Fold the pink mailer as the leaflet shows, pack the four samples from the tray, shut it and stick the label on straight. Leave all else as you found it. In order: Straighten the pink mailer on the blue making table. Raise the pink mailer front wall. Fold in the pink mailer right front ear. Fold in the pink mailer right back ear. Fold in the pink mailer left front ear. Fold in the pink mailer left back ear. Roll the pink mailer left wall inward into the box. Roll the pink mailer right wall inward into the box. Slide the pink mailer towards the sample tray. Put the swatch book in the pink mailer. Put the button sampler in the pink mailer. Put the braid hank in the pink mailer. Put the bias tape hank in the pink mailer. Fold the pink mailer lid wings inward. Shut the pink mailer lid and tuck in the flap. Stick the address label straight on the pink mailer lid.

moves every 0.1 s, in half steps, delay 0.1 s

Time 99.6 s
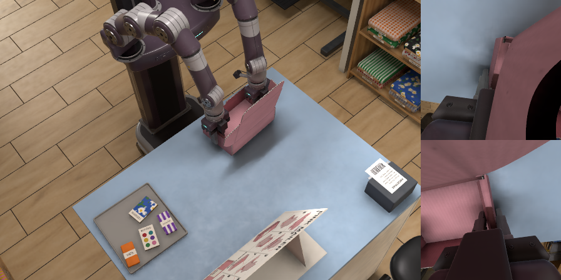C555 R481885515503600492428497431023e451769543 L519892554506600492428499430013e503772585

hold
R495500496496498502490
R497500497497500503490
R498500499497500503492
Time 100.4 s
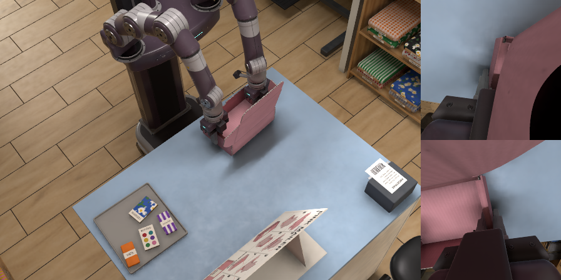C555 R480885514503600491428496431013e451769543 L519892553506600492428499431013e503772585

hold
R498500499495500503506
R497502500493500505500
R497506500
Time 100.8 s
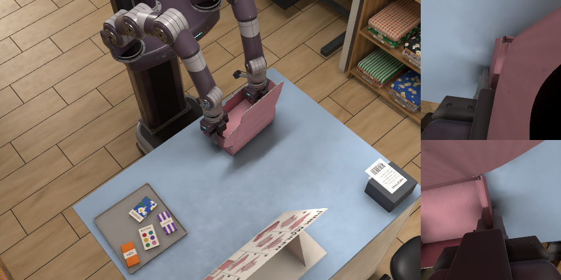C555 R480885514503600491428496430013e451769543 L519892553506600493428499431013e503772585

R499510502496500502506
R499514502
R499514502497500503506
R499520502
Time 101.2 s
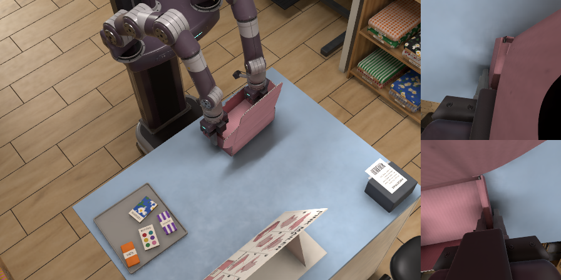C555 R480886514502599490428494431014e451770543 L519892553506600493428500431013e503772585

R499524502497500503506
R499528502497500503506
R499528502
R499522502
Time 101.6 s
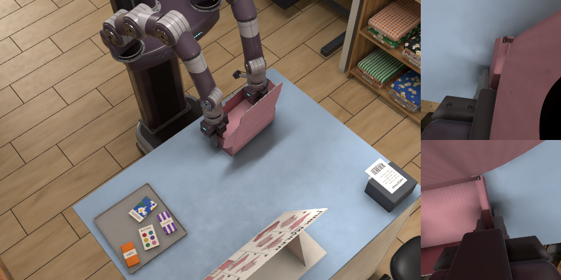C555 R480888514502599489428494431016e452771542 L519892554506600493428500431013e503772585

hold
hold
L497508503
R499502502e508500499 L497498503e504494495
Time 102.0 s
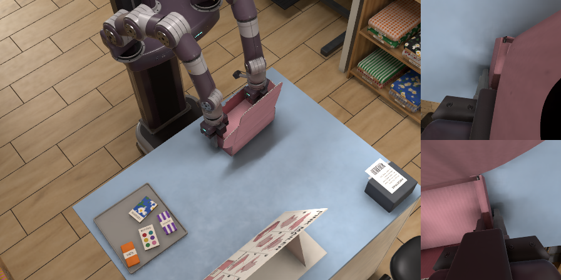C555 R480889514503599489428495431015e452772542 L519892554506600493428500431013e503772585

R499484502e508482499 L497482503e504478495
R499464502e508464499 L499462502e503462497
R497456503e504460501 L497452503e501454498
R497464503e504470501 L496460505e500464497
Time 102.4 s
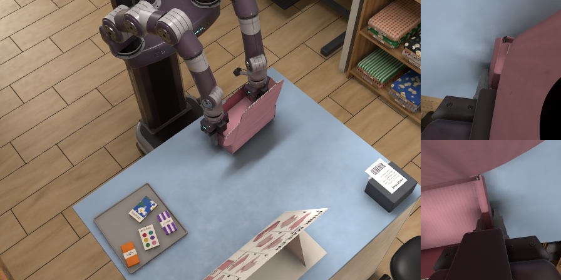C555 R480884514502599489428494431015e453768542 L520887554506600493428499431013e503767585

R497480500e503484503 L496476502e500482500
Re504498501 Le499496502
L500496500
hold
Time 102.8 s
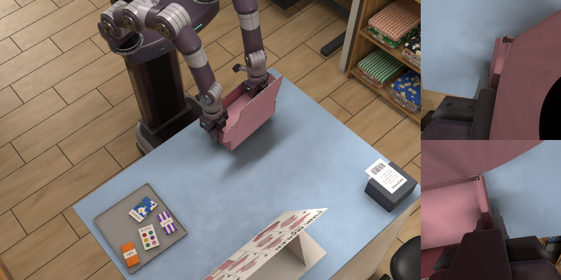C555 R480881514502599489428494430015e453763542 L519883554506600493428500430013e503762585

hold
hold
B501496500
B503486500
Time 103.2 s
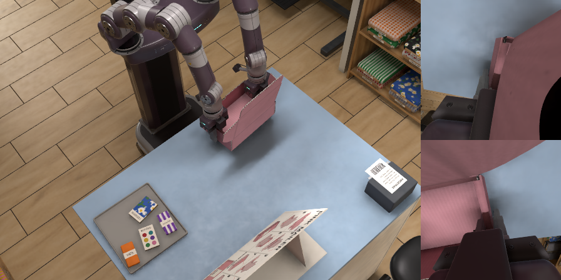C555 R480881514502599489428494431015e453763542 L519883554506600493428500431013e503762585

R497500497 B505472500
B507460500
B509450500
B511444501
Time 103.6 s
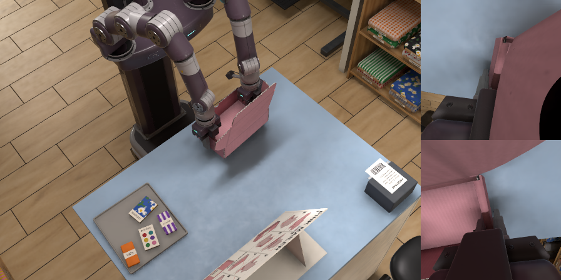C555 R471880504502599489428494431015e446763533 L511883544506600493428499431013e496762576

B511441501
B511441500
B510446500
B509455500
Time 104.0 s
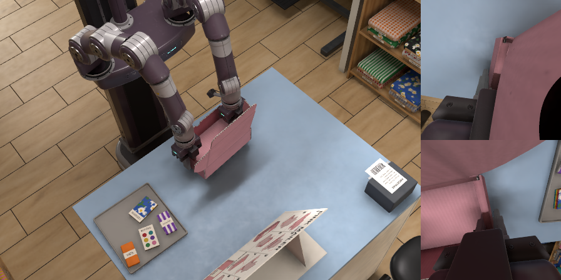C555 R454881483502599489428494430015e430763513 L494883523506600493428500430013e480762557

B507466500
B504479500
B501491500
R503498505497500503500
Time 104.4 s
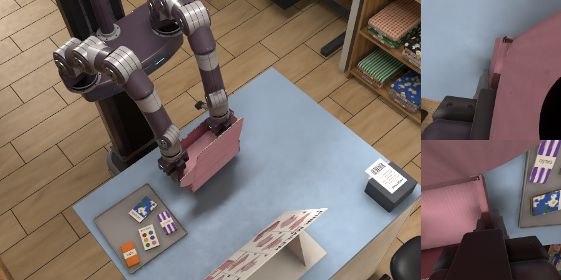C555 R446881473502599490428494430015e420763502 L485883513506600494428500430013e470762545

hold
hold
hold
R491508511500504500490 L495510509500504500500
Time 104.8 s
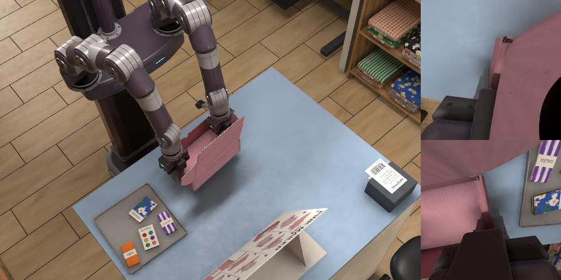C555 R446881474502599490428494430015e419763501 L486883514506600493428500430013e469762544

R486514524500506500500 L494522521498510499500
R485516529497506500500 L491528527498510499500
R484518526497508503493 L494526526501512498500
R486516524497508503493 L496524520
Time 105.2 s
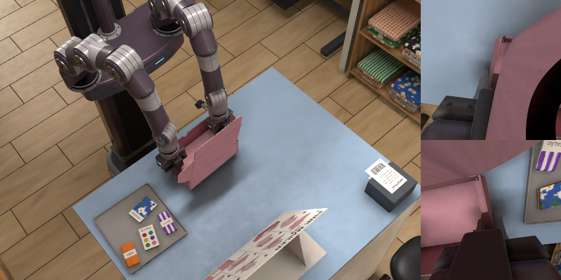C555 R443884479504599490426496433013e420763502 L484888517505600492425498434013e470765544

R485516521499508502493 L498520512503506497521
R490516515 L499510507503504497500
R494514508499502502521 L503502503
hold
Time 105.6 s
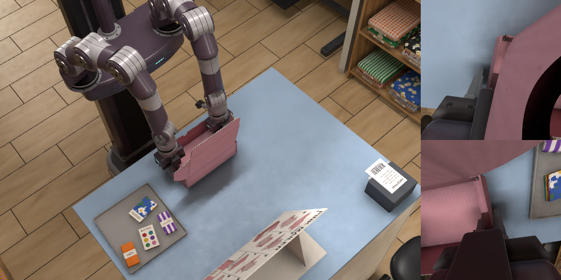C555 R441888483503599490423496437016e421765503 L484891519505600492423499437034e471767543

R501500498
hold
L499490502
L499452502
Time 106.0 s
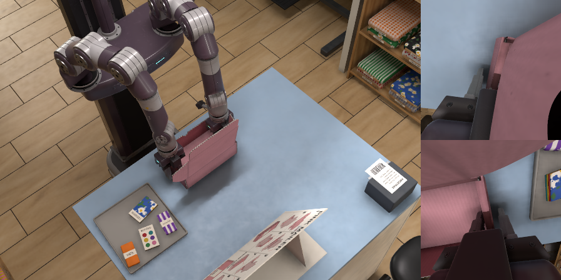C555 R441889482502599489423495437034e421767503 L484891519506600492423500437034e471768543

R499492502 L499410502
R499452502 L497390503
R499410502 L501394508
R499390502 L517422537495500509500
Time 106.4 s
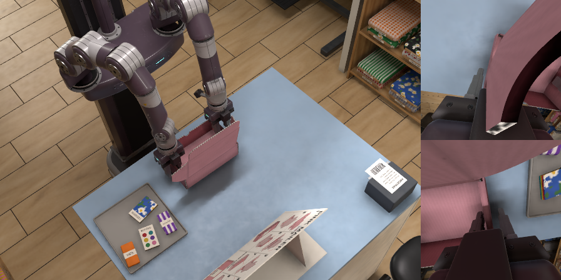C555 R441882482502599489423495437034e420763504 L484873519506599492422500437034e468754549

R497398500500498503535 L536454567488500518500
R493436492500486503500 L547470585485500521500
R485476483503472503500 L547476582485500521500
R480498476503464503500 L527486550490500512500
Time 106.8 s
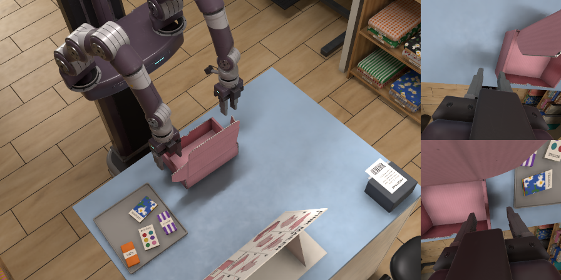C555 R440865481503599489428494431069e412748509 L492862533494598483424484437034e474744564

R479504475502462504500 L507494516496500505500
R478504477500464503500
R478504477502464501500
R479502478502462501500
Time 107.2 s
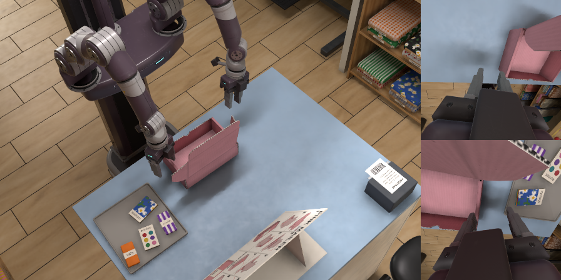C555 R436866476503600491450494414069e410748505 L494861537489597480424479438034e478743570

R480502476500462503500
R479504478500462503500
R479504478500462503500
R480504476500464503500
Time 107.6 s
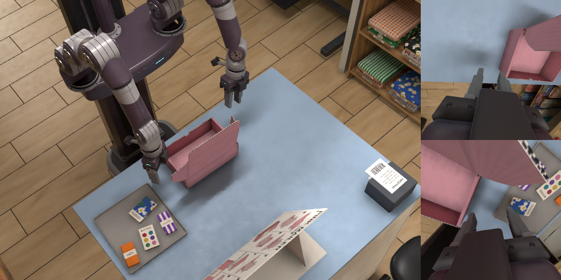C555 R432867471504600494477495403069e407750501 L494861537489597480424479438034e477743570

R480504476500464503500
R479504478502464501500
R479502478502462501500
R479502478500462503500
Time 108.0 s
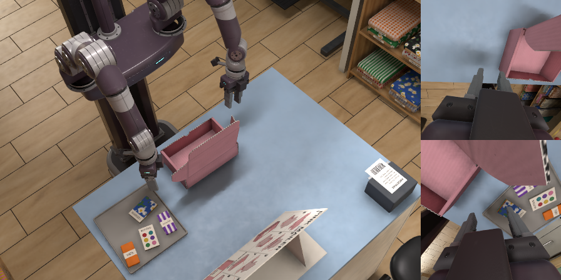C555 R428868465504600496505496400069e404751497 L494861537489597480424479438034e477743570

R479504478500464503500
R480504476500462503500
R478504477500462503500
R479504478502464504500
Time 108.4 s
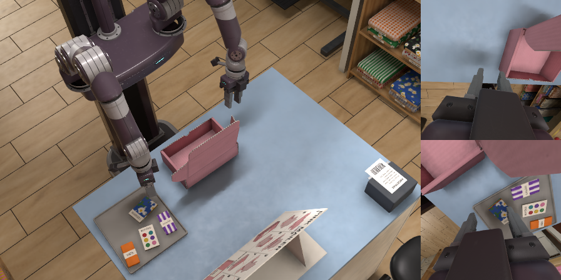C555 R424869460503600497534497406069e401753493 L494861537490597480424479438034e477743570

R479504478503464503500
R479504478502462501500
R479502478499462502500
R480502476500462503500
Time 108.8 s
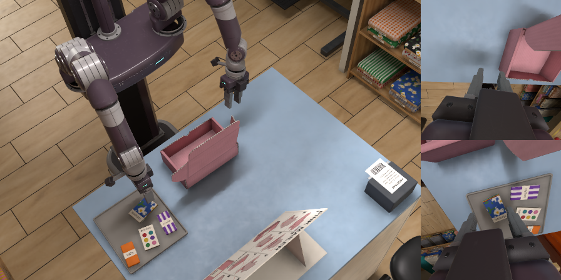C555 R419870454502600500559499420069e399756489 L494861537490597480424479438034e477743570

R481504479500466503500
R487502487500480500500
R495498496500494500500
hold
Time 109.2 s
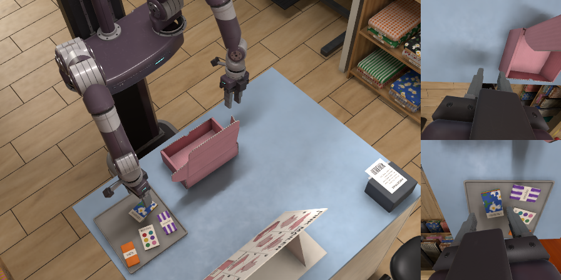C555 R416871450501600500574500433069e397758487 L494861537490597480424479438034e477743570

R500498503
hold
hold
L499500504
hold
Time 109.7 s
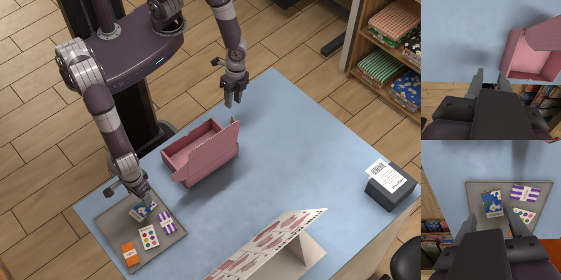C555 R416871450500600500574500433069e397758487 L494861537490597480424479438034e477743570

hold
hold
R495530496500496500500 L500498503
R492560491499492502500 L500496503500502500500
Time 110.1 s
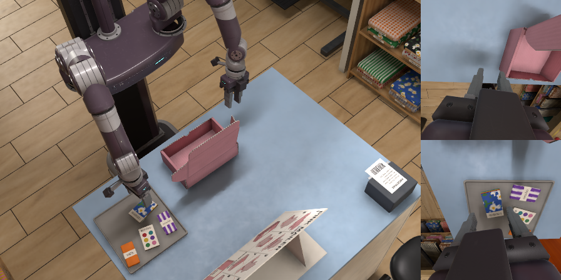C555 R416872450500600500574500433069e397758487 L494861537490597480424479438034e478743570

R492568491 L500498503
R493560492500496500500
R495544496498496499500
R497530500
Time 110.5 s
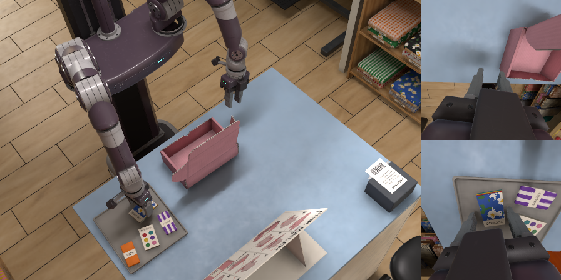C555 R415886448499600501577501436069e398769481 L494861537489597480424479439034e478743571

R497516503
R499504502500500500500 L499498502
hold
hold
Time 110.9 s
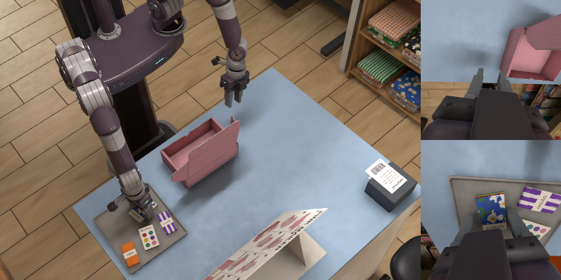C555 R415889448500600500578500437069e399772480 L494861537489597480424479439034e478743571

R500498503500500500460
R500498503500500500460
R499498502500500500460
R499498502498500499490
